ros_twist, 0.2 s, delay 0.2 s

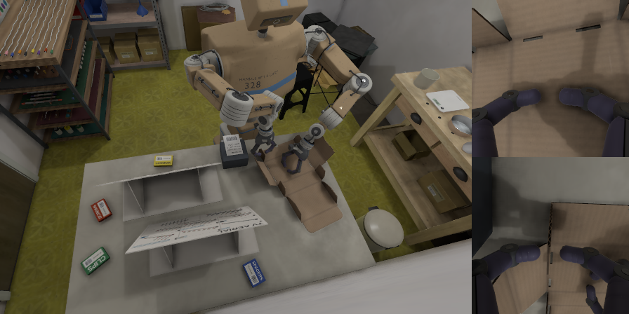R 312 -88 41, 17 -1 -98, 3 100 0, 20, tips 0 -19 130, 0 18 130. L 416 -16 8, 17 -58 -79, -97 3 -24, 18, tips 0 17 128, 0 -17 130. Base. Camera 757 -509 973, -44 27 -85, 44 90 6

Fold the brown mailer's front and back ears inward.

right_twist: {linear: {x: 0.000, y: 0.000, z: 0.000}, angular: {x: 0.00, y: 0.00, z: 0.00}}
right_gripper: {position: 0.007}
right_thumb: {thumb_x: 0.000, thumb_y: 0.007, thumb_z: 0.000}
right_index: {index_x: 0.000, index_y: -0.014, index_z: 0.001}
left_twist: {linear: {x: 0.000, y: 0.000, z: 0.000}, angular: {x: 0.00, y: 0.00, z: 0.00}}
left_gripper: {position: 0.022}
left_thumb: {thumb_x: 0.000, thumb_y: 0.011, thumb_z: 0.010}
left_index: {index_x: 0.000, index_y: 0.000, index_z: 0.000}
cmd_vel: {linear: {x: 0.000, y: 0.000}, angular: {z: 0.00}}
